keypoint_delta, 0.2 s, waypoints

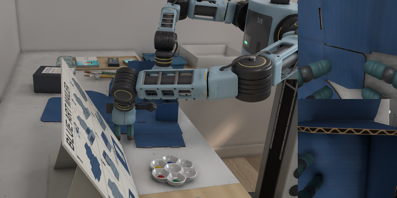R 66 471 1151, 0 100 -1, 99 1 11, 75, tips 18 -50 130, 19 41 132, -19 40 131, -19 -43 130. L -58 471 912, -6 83 55, 10 56 -82, 34, tips 19 25 109, 19 -25 110, -19 -25 110, -19 25 110. Base. Camera 486, 2 38 92, 100 -5 0

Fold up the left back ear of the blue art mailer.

R496512500528505503498497500t501508501i500499500m500497500r500505501 L498509502500502496499497504t500500500i500500500m500500500r500500500 B500500500
